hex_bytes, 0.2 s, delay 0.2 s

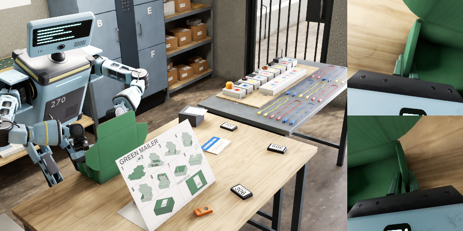R -422 988 1472, 31 90 -30, -70 0 -72, 19. L -265 996 1645, 30 91 -28, -68 0 -74, 10. Base. Camera 1021, -2 44 90, 100 5 0

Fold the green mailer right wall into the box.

8078067F97F880E802EE9800800800800800800ECE800800800
